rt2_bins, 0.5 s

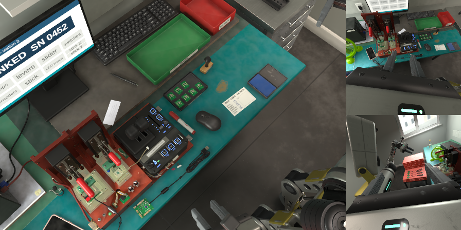R 308 -107 1373, -23 97 -10, 97 22 -14, 110. L 256 413 1247, 77 -15 -62, -32 -93 -18, 37. Camera 222 544 1997, 31 -29 -91, -69 -72 0

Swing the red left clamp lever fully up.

0 128 128 128 128 128 128 0 197 182 100 118 161 154 169
